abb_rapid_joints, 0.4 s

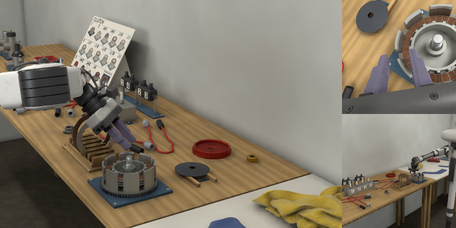R joints 39 102 -99 125 55 -91 -59, 744 90 105, 62 -27 -73, -49 -87 -10, 31. Torso joints 653. Base. Camera 541 -1226 648, 22 92 -33, 97 -23 1
MoveAbsJ [38.9,102.4,-99.0,125.0,54.9,-91.3,-59.0], vmax, fine, tool0;
g_MoveTo 30.8;
Set_torso [652.6];
Set_base [0.0,0.0,0.0];

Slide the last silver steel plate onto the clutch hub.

MoveAbsJ [44.8,91.9,-83.2,120.1,82.4,-86.9,-54.3], vmax, fine, tool0;
Set_base [0.1,0.3,0.0];
